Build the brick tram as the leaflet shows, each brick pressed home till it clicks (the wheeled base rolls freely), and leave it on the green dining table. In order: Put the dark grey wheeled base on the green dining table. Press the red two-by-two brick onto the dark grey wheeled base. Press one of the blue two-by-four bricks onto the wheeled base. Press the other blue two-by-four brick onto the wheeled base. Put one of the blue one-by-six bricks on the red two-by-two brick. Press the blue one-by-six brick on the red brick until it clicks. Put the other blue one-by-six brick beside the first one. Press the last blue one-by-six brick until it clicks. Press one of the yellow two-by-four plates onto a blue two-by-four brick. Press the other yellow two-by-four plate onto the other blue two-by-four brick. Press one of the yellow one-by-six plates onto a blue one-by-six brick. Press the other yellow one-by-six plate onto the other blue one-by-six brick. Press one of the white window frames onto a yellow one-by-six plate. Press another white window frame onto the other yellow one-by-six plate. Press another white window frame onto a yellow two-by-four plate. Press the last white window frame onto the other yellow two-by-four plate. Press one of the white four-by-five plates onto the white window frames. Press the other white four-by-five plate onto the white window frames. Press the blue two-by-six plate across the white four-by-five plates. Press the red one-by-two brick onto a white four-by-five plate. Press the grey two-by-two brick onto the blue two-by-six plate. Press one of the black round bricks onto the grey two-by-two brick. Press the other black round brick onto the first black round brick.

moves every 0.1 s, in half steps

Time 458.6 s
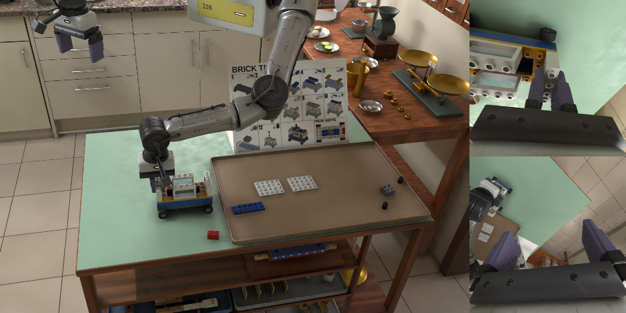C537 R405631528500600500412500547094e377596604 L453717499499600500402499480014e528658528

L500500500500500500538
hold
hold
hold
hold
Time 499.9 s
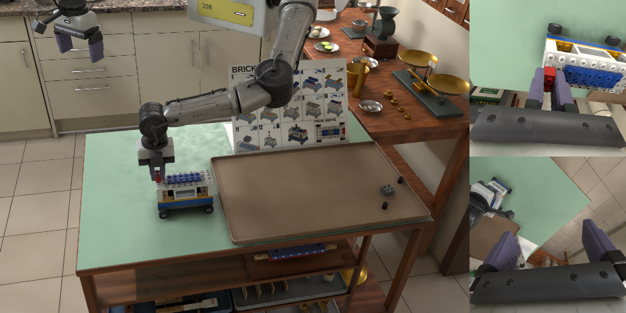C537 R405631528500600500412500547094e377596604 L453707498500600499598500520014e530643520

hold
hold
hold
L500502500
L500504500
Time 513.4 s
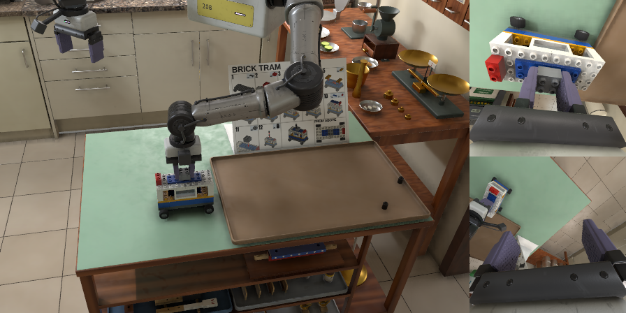C537 R405631528500600500412500547094e377596604 L471707502500600499598500519030e549642517

L501504502
hold
hold
L502508503
L504512505
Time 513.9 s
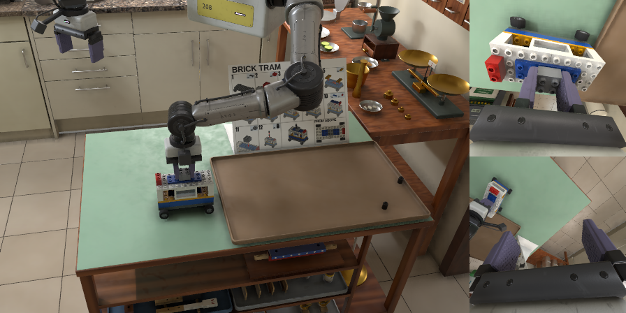C537 R405631528500600500412500547094e377596604 L471707502500600499598500519030e549643517

L505516506
L505518506
L505516506
hold
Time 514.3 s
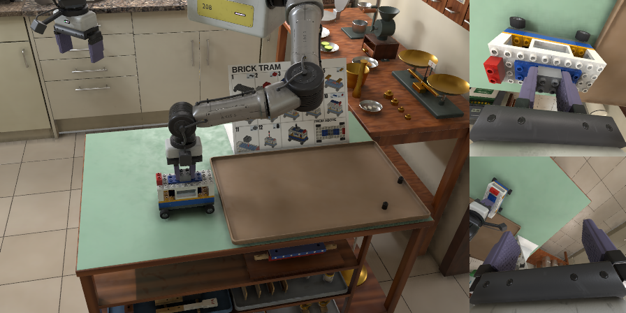C537 R405631528500600500412500547094e377596604 L471708502500600499598500519030e550643517

L501510504
L498506501
L498504501
L500502500
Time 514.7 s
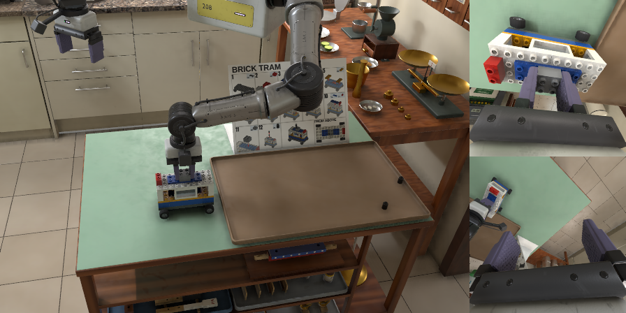C537 R405631528500600500412500547094e377596604 L471708502500600499598500519030e549643517

L500502500
hold
hold
hold
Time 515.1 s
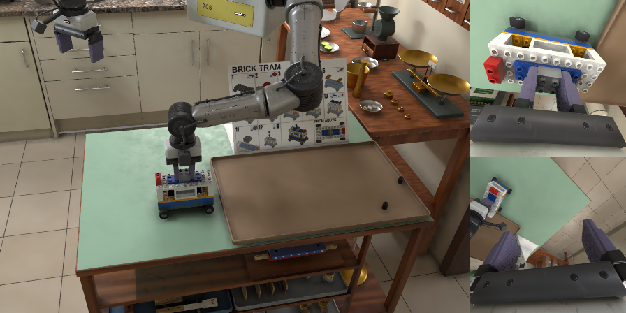C537 R405631528500600500412500547094e377596604 L471708502500600499598500519030e549643517

hold
hold
L500502500502500499511
hold
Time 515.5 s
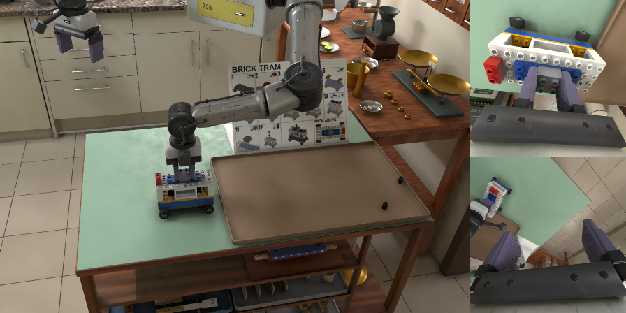C537 R405631528500600500412500547094e377596604 L471708502501600499598500519031e549643517

L500502500500500500500
hold
L500496500
L502478499
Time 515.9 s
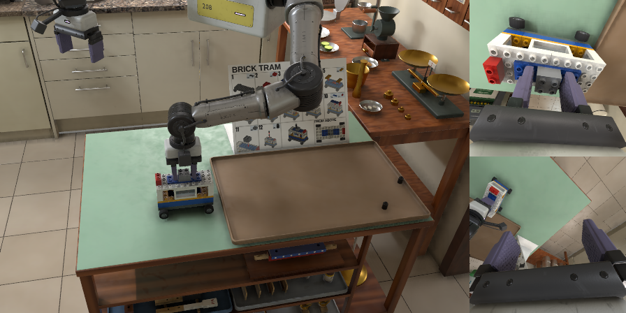C537 R405631528500600500412500547094e377596604 L471708502501600499598500519041e549643517

L507458500
L532448499500496500500
L563452501500490500500e566468491
L591472502500486500500
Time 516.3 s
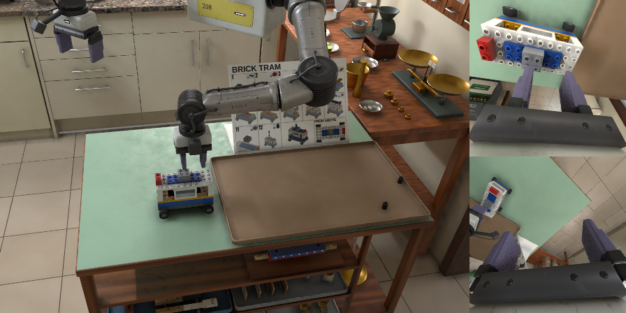C537 R405631528500600500412500547094e377596604 L480697502500600499597500524041e557638516

L606496501500484500500
L611514502502482499500
L610516503502482499500
L608518501502484499500
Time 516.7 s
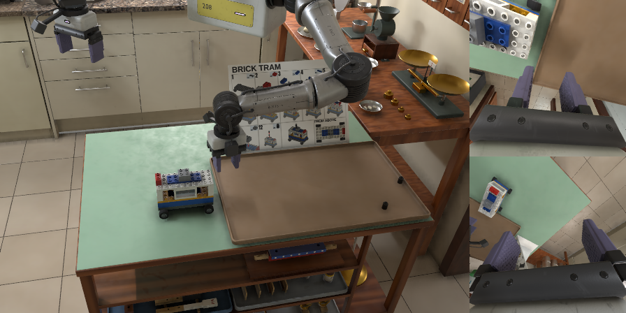C537 R405631528500600500412500547094e377596604 L503700503501600499593500536041e578636519

L610518500500484500500
L610518500500484500500
L610518500500484500500
L608520501500482500500
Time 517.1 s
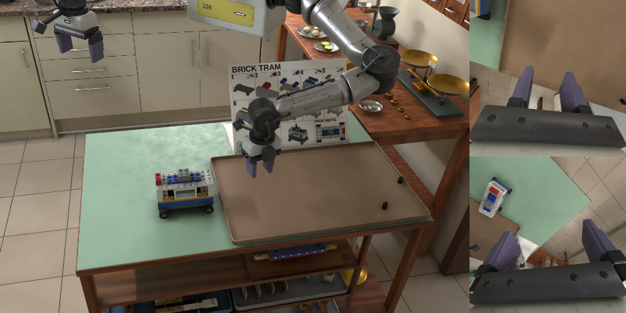C537 R405631528500600500412500547094e377596604 L527704503500600499588500547041e598634526

L608520501500482500500
L608518501503484500500
L610518500503484500500
L610518500500482500500
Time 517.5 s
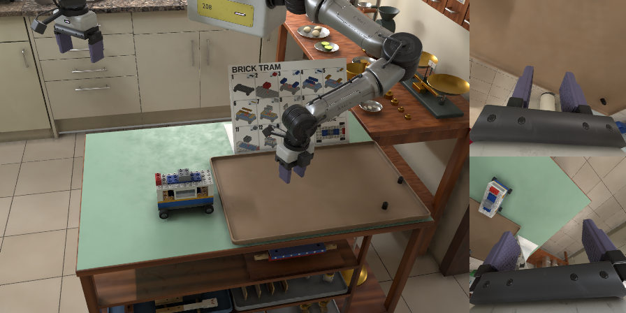C537 R405631528500600500412500547094e377596604 L550708503500600500581500558041e614629536

L611518502499482498500
L608518501500484500500
L608518501500484500500
L610518500500484500500
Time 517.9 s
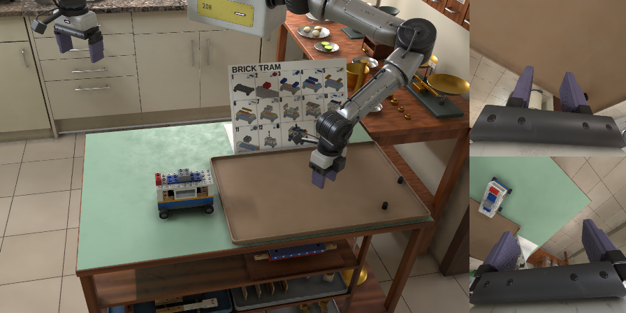C537 R405631528500600500412500547094e377596604 L573712503500600500574500568041e625623546

L610518500500484500500
L610518500500482500500
L608518501500482500500
L608518501500484500500
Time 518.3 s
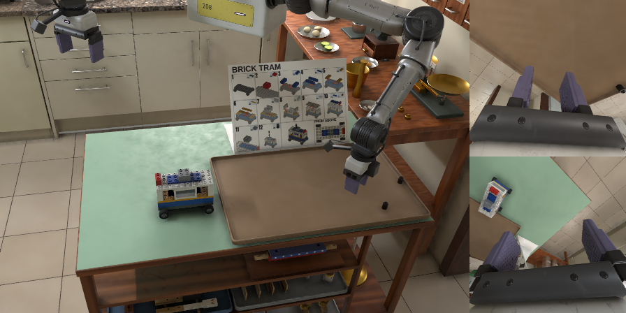C537 R405631528500600500412500547094e377596604 L597715503500600500564500576041e632617554

L608518501500484500500
L600518500499484498500
L586518501499486498500
L561520502500490500500
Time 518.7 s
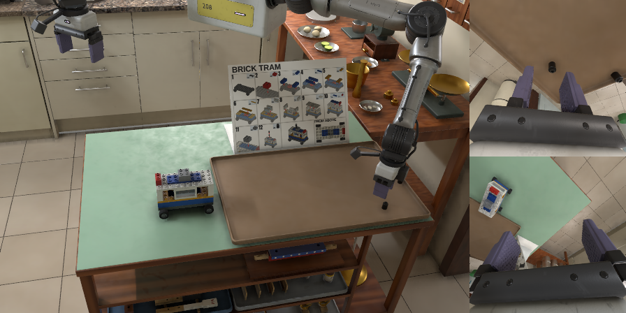C537 R405631528500600500412500547094e377596604 L617719503500600500556500583041e634615557

L540522500
L517514500500498500500
hold
L500500500
hold
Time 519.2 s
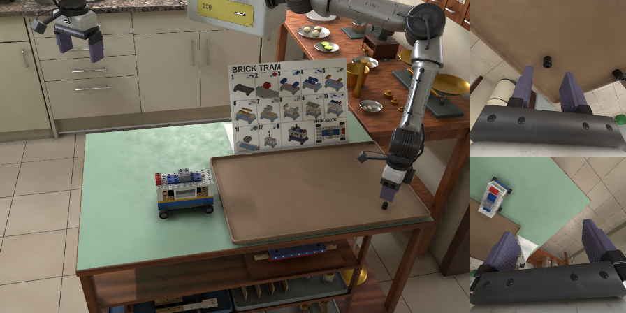C537 R405631528500600500412500547094e377596604 L620722503500600500555500584041e634615557

L499502498500500500490
L500514500
L500528500
L498538501
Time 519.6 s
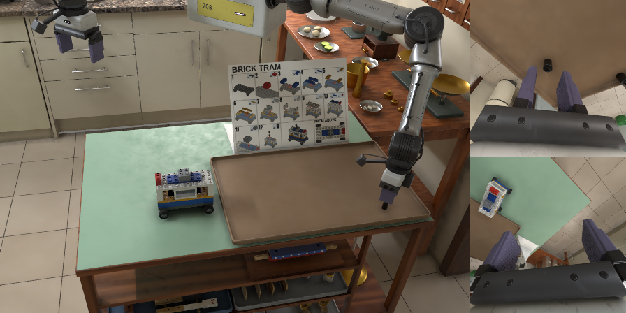C537 R405631528500600500412500547094e377596604 L620726503500600500555500584031e633617556

L498540501
L500536500
L500530500
L499520498
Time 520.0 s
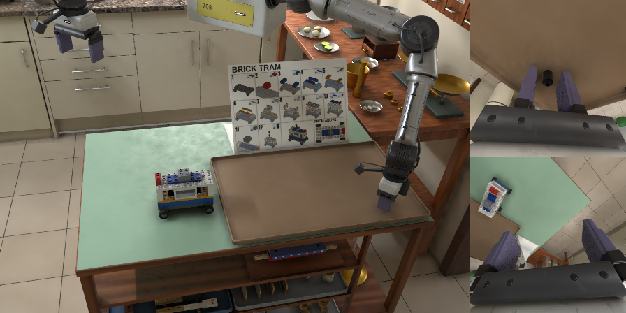C537 R405631528500600500412500547094e377596604 L620733503500600500555500584031e630622553

L500512500
hold
L500502500
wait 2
L500500500500500500469
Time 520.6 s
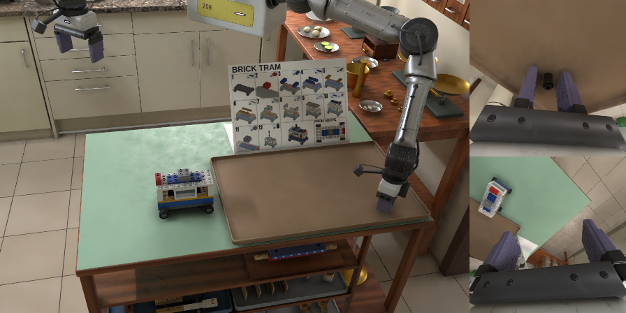C537 R405631528500600500412500547094e377596604 L620734503500600500555500584031e630623552

hold
hold
hold
hold
hold
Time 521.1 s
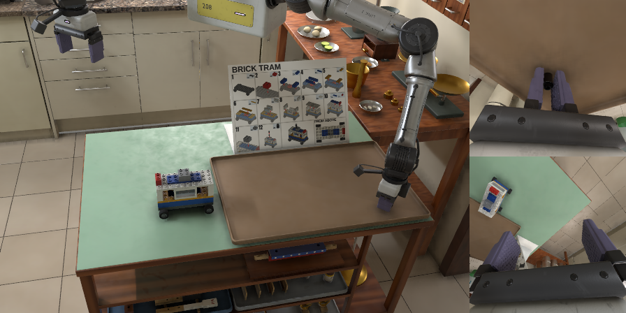C537 R405631528500600500412500547094e377596604 L620734503500600500555500584015e630623552

hold
hold
L500498500
L494482499
L483464500
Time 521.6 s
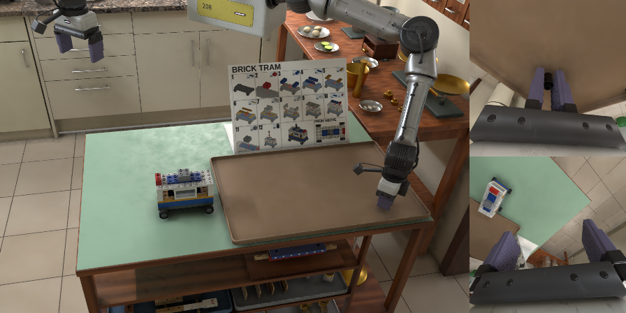C537 R405631528500600500412500547094e377596604 L619732503500600500555500584014e630623553

L456458501
L426462501
L403470500
L396474498
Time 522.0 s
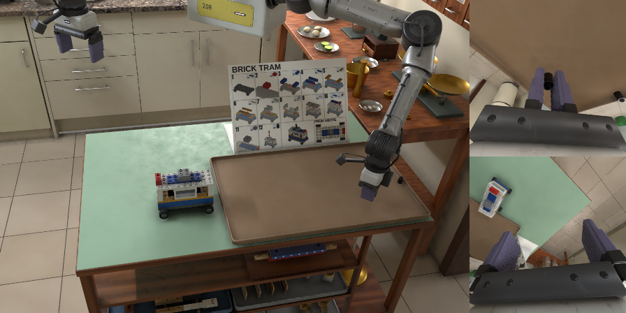C537 R405631528500600500412500547094e377596604 L603724503500600500555500584014e631619554

L394478499
L393478500
L391478501
L394478502
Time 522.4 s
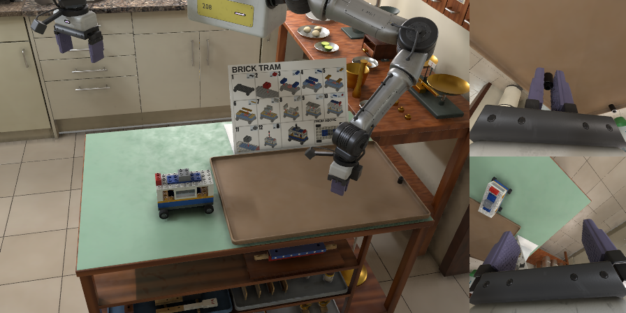C537 R405631528500600500412500547094e377596604 L580719504500600500554500584014e628623549

L394478502
L393478500
L393478500e457526460
L393476500e452522456
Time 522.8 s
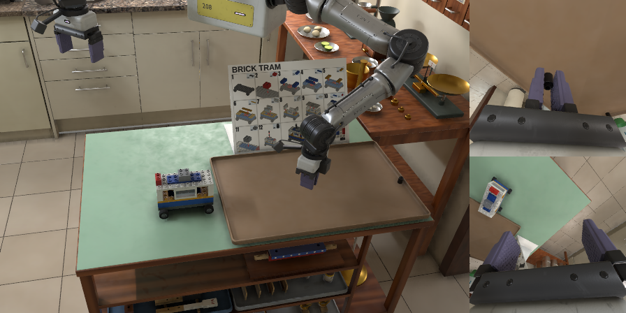C537 R405631528500600500412500547094e377596604 L557714504500600500554500584014e620629542

L394476499e448526457
L396478501
L394478502
L393478500
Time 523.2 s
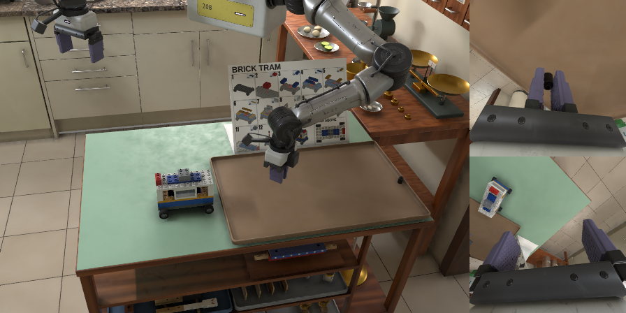C537 R405631528500600500412500547094e377596604 L535709504500600500555500584014e608635533

L393476500
L393476500
L393478500
L394478502
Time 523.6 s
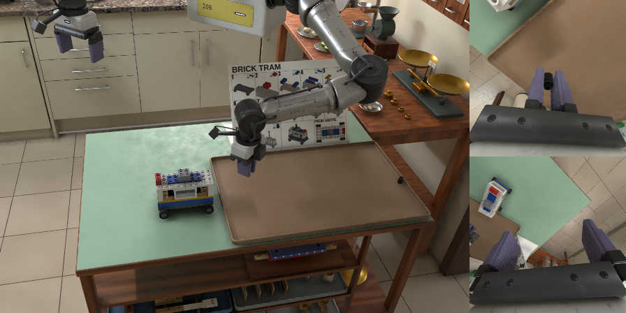C537 R405631528500600500412500547094e377596604 L512704504500600500554500584014e591640525

L394476502e408508467
L394476502
L394476499
L396478501
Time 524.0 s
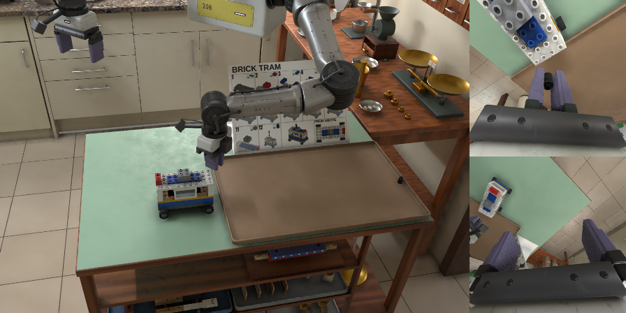C537 R405631528500600500412500547094e377596604 L489699504500600500555500584014e572642519

L403482500
L416490501
L443504500
L466516501
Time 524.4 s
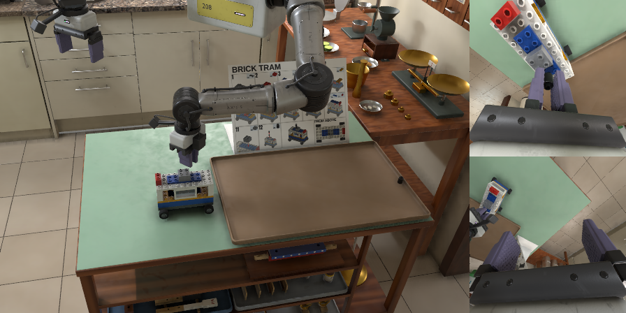C537 R405631528500600500412500547094e377596604 L474698504500600500554500584014e555643517

L486520501
L496516501
L500510500
hold
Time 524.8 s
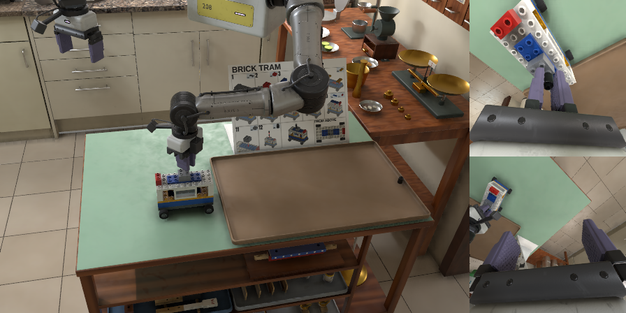C537 R405631528500600500412500547094e377596604 L472701504500600500555500584014e552645518

hold
hold
L500504500
L500506500
hold
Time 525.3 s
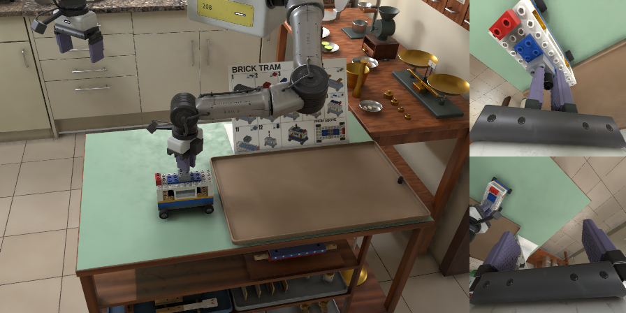C537 R405631528500600500412500547094e377596604 L472702504500600500555500584014e552645518

L500504500
L500504500
L501504502
hold
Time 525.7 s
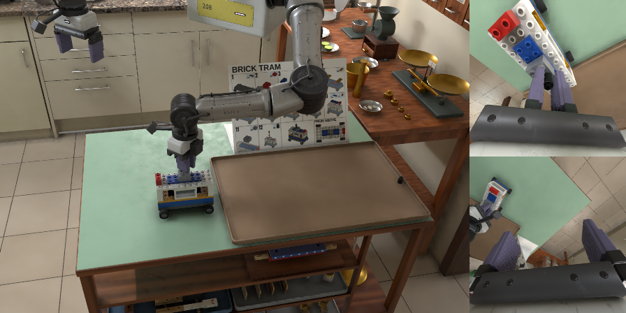C537 R405631528500600500412500547094e377596604 L472703504500600500555500584014e552646518

hold
L500502500
hold
hold
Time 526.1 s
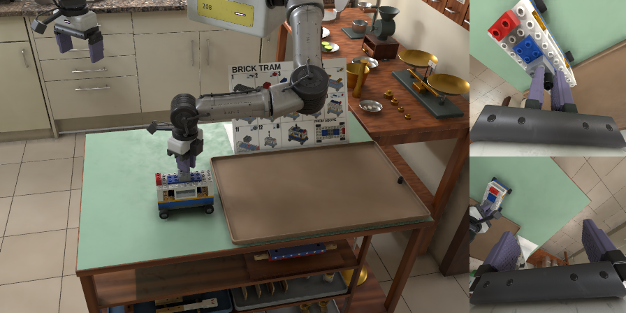C537 R405631528500600500412500547094e377596604 L472703504500600500555500584014e552646518

L501504502
L503506500
L504508502
L502510503
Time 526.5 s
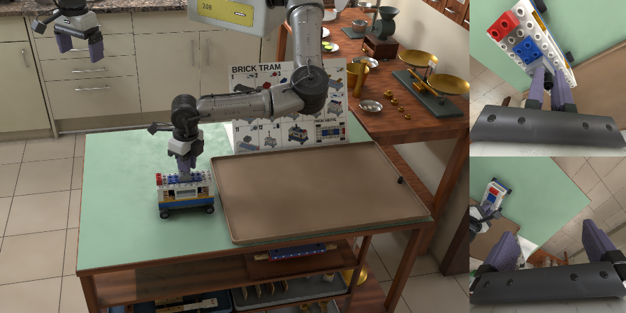C537 R405631528500600500412500547094e377596604 L473704505500600500554500584014e553646518

L502508503
hold
L501506502
L498504501
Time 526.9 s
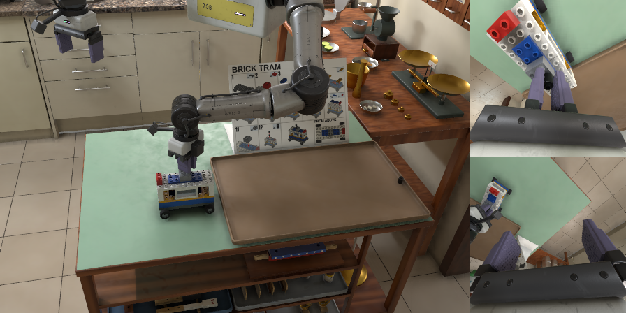C537 R405631528500600500412500547094e377596604 L473704505500600500554500584014e553646518

L497502500
hold
L500500500
hold
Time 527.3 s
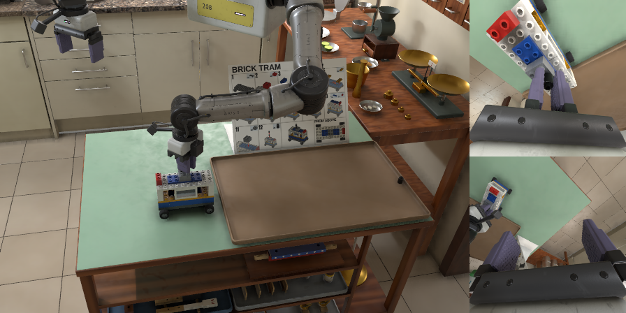C537 R405631528500600500412500547094e377596604 L473704504500600500555500584014e552646518

hold
hold
L500500500500500500517
hold
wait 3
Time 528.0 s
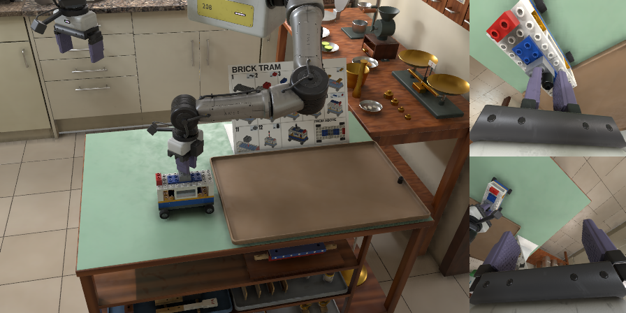C537 R405631528500600500412500547094e377596604 L473704505500600500555500584025e552646518

hold
L500498500
L500482500
L504462499
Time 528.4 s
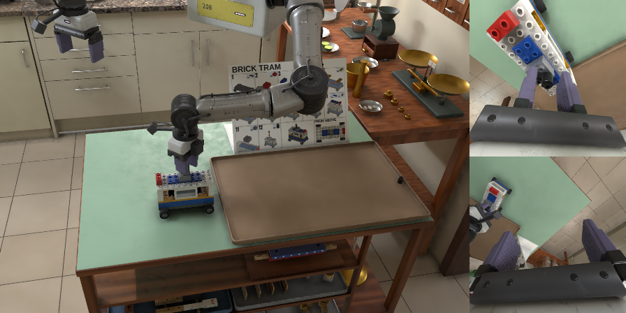C537 R405631528500600500412500547094e377596604 L473702505500600500555500584031e553645518

L527450502500496500500
L554450509500492500500e560472493
L584470515500488500500e584476499
L600492517500486500500
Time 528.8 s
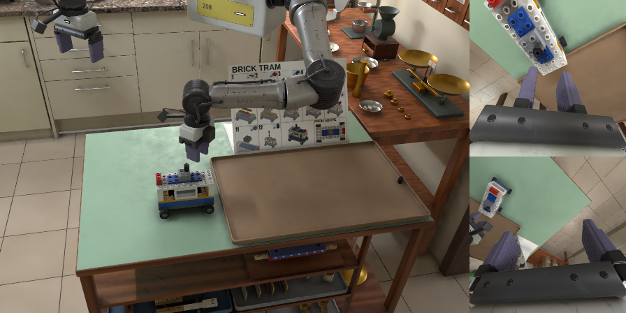C537 R405631528500600500412500547094e377596604 L483693506500600499550501587031e564640517

L607512520502486499500
L604518519502486499500
L604520519502486499500
L606518518500486500500
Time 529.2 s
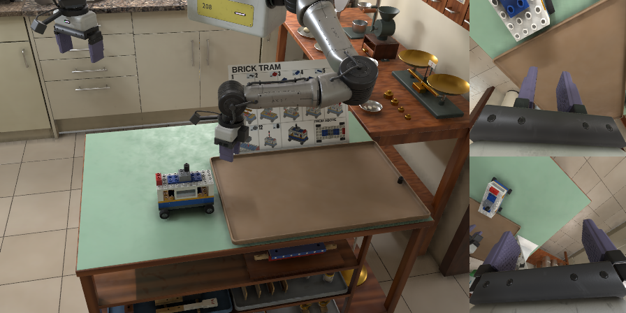C537 R405631528500600500412500547094e377596604 L506696510500600500541500591031e586639522

L606518518500486500500
L606520518502486499500
L603520518502486499500
L603518518500486500500
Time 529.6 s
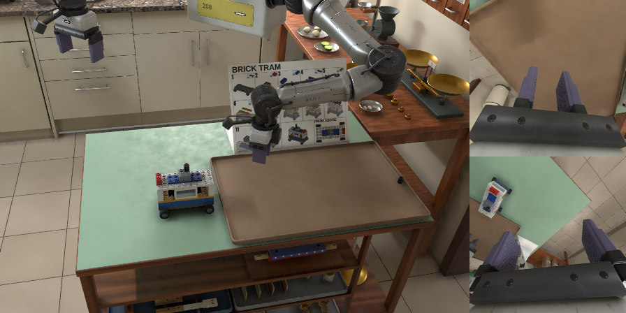C537 R405631528500600500412500547094e377596604 L528700514500600500531500595031e606635531

L606518518500486500500
L606520518500486500500
L606520518500486500500
L604518519500486500500
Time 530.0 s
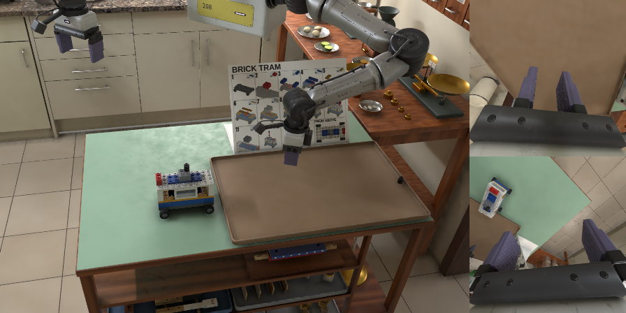C537 R405631528500600500412500547094e377596604 L550704518500600500521500598031e622627543

L606518518502484499500
L606518518502484499500
L605518517500486500500
L603518518500486500500
